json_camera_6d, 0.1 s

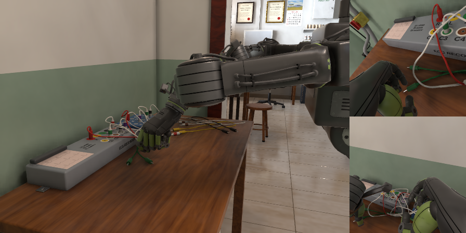R 42 -103 992, -46 84 -28, -89 -44 14, 13, tips 17 27 107, 18 66 108, 6 43 74, -10 40 66, -21 39 60. L -61 106 865, -5 96 29, 80 -13 58, 13, tips 17 -27 106, 18 -66 107, 6 -44 75, -10 -40 66, -22 -39 60. Base. Camera 333, 1 -97 -23
{"right": {"position": [0.042, -0.103, 0.992], "rotation": [0.007, -0.312, -0.950, -0.890, -0.435, 0.137], "gripper": 0.013, "thumb": [0.017, 0.027, 0.107], "index": [0.018, 0.066, 0.108], "middle": [0.006, 0.043, 0.074], "ring": [-0.010, 0.040, 0.066], "little": [-0.021, 0.039, 0.060]}, "left": {"position": [-0.061, 0.106, 0.865], "rotation": [-0.593, -0.262, 0.761, 0.803, -0.133, 0.581], "gripper": 0.013, "thumb": [0.017, -0.027, 0.106], "index": [0.018, -0.066, 0.107], "middle": [0.006, -0.044, 0.075], "ring": [-0.010, -0.040, 0.066], "little": [-0.022, -0.039, 0.060]}, "base": [0.000, 0.000, 0.000]}

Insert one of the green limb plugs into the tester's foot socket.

{"right": {"position": [0.042, -0.103, 0.992], "rotation": [0.007, -0.311, -0.950, -0.890, -0.435, 0.136], "gripper": 0.013, "thumb": [0.017, 0.027, 0.107], "index": [0.017, 0.067, 0.108], "middle": [0.006, 0.043, 0.075], "ring": [-0.010, 0.040, 0.066], "little": [-0.021, 0.038, 0.059]}, "left": {"position": [-0.063, 0.109, 0.863], "rotation": [-0.587, -0.262, 0.766, 0.808, -0.131, 0.574], "gripper": 0.013, "thumb": [0.017, -0.028, 0.105], "index": [0.017, -0.067, 0.107], "middle": [0.006, -0.044, 0.075], "ring": [-0.010, -0.040, 0.065], "little": [-0.021, -0.039, 0.060]}, "base": [0.000, 0.000, 0.000]}
